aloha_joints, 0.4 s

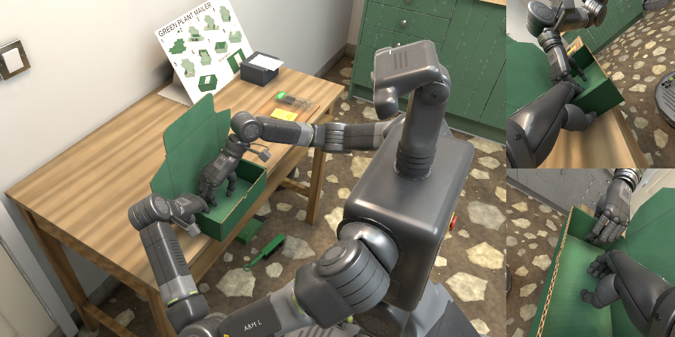R joints 54 21 -48 95 64 -78 -19, 482 -6 857, 0 0 -100, 31 95 0, 35, tips 16 24 124, 21 75 125, 4 73 125, -12 77 122, -28 79 109. L joints 46 32 -31 94 85 -87 -50, 468 122 869, 0 -15 -99, -2 99 -15, 4, tips 16 -45 122, 21 -63 124, 4 -64 124, -12 -64 121, -27 -66 109. Torso joints 255. Base. Camera -45 657 1767, 39 -61 -69, -85 -53 0
[0.805, 0.552, -0.535, 1.641, 1.489, -1.520, -0.869, 0.04, 0.016, -0.045, 0.122, 0.021, -0.063, 0.124, 0.004, -0.064, 0.124, -0.012, -0.064, 0.121, -0.027, -0.066, 0.109, 0.950, 0.365, -0.841, 1.661, 1.125, -1.360, -0.327, 0.37, 0.016, 0.024, 0.124, 0.021, 0.075, 0.125, 0.004, 0.073, 0.125, -0.012, 0.077, 0.122, -0.028, 0.079, 0.109, 0.255, 0.000, 0.000, 0.000]

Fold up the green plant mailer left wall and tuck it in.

[0.843, 0.542, -0.570, 1.651, 1.451, -1.546, -0.827, 0.00, 0.019, -0.071, 0.108, 0.020, -0.050, 0.119, 0.004, -0.058, 0.122, -0.012, -0.061, 0.120, -0.027, -0.064, 0.109, 0.936, 0.366, -0.857, 1.647, 1.110, -1.358, -0.334, 0.47, 0.016, 0.018, 0.124, 0.021, 0.079, 0.126, 0.004, 0.078, 0.126, -0.012, 0.077, 0.121, -0.027, 0.079, 0.109, 0.254, 0.000, 0.000, 0.000]
